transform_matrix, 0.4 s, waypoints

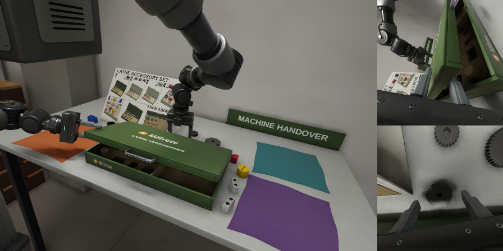R 549 -261 47, 14 -2 -99, -3 -100 2, 83. L 336 13 110, 35 -92 -17, -25 9 -96, 33. Base. Camera -266 -445 491, 89 16 -42, 22 -97 10
right matrix: 0.990 -0.025 0.136 0.549 -0.022 -0.999 -0.023 -0.261 0.136 0.020 -0.991 0.047; gripper: 0.083
left matrix: -0.903 -0.253 0.346 0.336 -0.378 0.087 -0.922 0.013 0.203 -0.963 -0.174 0.110; gripper: 0.033
base: 0.000 0.000 0.000

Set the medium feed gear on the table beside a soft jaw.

right matrix: 0.990 -0.025 0.137 0.550 -0.022 -1.000 -0.022 -0.260 0.137 0.019 -0.990 0.016
left matrix: -0.903 -0.253 0.346 0.336 -0.378 0.088 -0.922 0.012 0.203 -0.963 -0.175 0.111
